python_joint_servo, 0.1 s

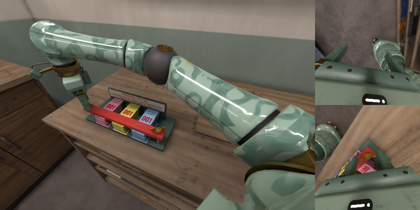R joints 111 4 -85 52 133 -122 6, 636 -41 95, 0 -1 -100, 100 -9 0, 60. L joints -32 76 63 139 147 -136 90, 320 404 58, 0 0 -100, 0 -100 0, 110. Torso joints 197. Base. Head -37 41. Camera 199 -50 386, 60 -45 -66, -60 -80 0
right.servo_j([1.946, 0.065, -1.481, 0.903, 2.330, -2.137, 0.100])
right.gripper.move(0.060)
left.servo_j([-0.551, 1.329, 1.092, 2.423, 2.560, -2.382, 1.564])
left.gripper.move(0.110)
torso.move(0.197)
base.move(0.000, 0.000, 0.000)
head.move(-0.643, 0.724)

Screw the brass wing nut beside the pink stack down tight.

right.servo_j([1.943, 0.063, -1.475, 0.902, 2.327, -2.142, 0.073])
